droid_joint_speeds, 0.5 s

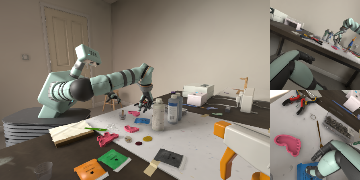R joints 111 80 -65 83 138 -109 37, 635 -304 52, -43 -13 -89, 76 48 -44, 8, tips 13 24 104, 13 54 105, 5 36 62. L joints 22 71 -8 143 93 -27 59, 436 101 -12, -24 -91 -35, -96 27 -3, 81, tips 13 10 103, 18 -89 104, 3 -89 105. Torso joints 12. Camera 561 -985 292, 5 98 -19, 100 -5 0

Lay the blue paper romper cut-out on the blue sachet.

[0.35, 0.01, 0.02, 0.12, 0.30, -0.32, 0.20, 0.90, 0.000, 0.000, 0.000, 0.000, 0.000, 0.000, 0.000, 0.000, 0.000, 0.00, 0.00, 0.00, 0.00, 0.00, 0.00, 0.00, 0.00, 0.000, 0.000, 0.000, 0.000, 0.000, 0.000, 0.000, 0.000, 0.000, 0.000]
